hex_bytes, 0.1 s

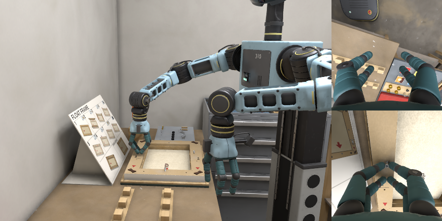R -106 464 1267, 0 100 0, 100 0 -5, 6, tips 19 -10 131, 19 11 131, -19 8 130, -19 -8 130. L 147 367 753, 0 100 0, 24 0 -97, 59, tips 18 38 131, 19 -38 131, -19 -38 131, -19 38 131. Base. Camera 503, 0 22 98, 100 -1 0

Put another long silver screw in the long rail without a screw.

800800800800800800FFF80080080080080D809800800800800800800800800800800800800778800800800800800800800800800800800800800800800
